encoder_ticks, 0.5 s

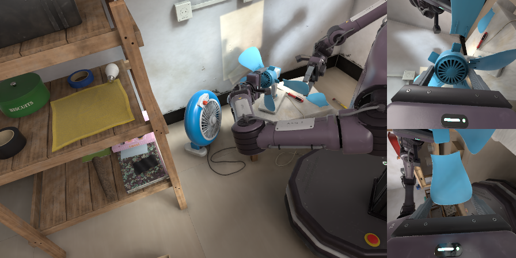R joints 29 102 -67 121 -17 53 -51, 312 -226 535, 4 94 -35, -7 -35 -93, 98. L joints 74 17 -101 77 -7 30 -16, 497 -204 539, -9 -96 -27, -11 28 -95, 85. Torso joints 309. Base. Camera 166 764 1285, 44 -54 -71, -84 -52 -13
2376,3204,1280,3426,1850,2656,1471,98,2886,2237,899,2925,1971,2386,1866,85,309,0,0,2048

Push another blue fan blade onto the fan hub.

2380,3186,1293,3407,1843,2662,1472,89,2887,2236,899,2923,1970,2390,1865,76,309,0,0,2048
